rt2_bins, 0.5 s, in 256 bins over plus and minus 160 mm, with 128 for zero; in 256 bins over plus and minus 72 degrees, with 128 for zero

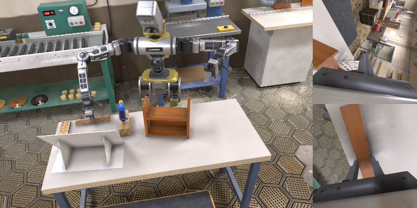R 419 -429 21, 0 0 -100, 97 26 0, 35. L 505 336 413, 84 -41 -36, 34 -13 93, 0. Base. Camera 1696 268 1194, -78 -14 -62, -12 99 -7

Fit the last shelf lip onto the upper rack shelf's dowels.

0 128 128 157 128 128 128 196 128 128 128 128 128 128 255 128 128 128
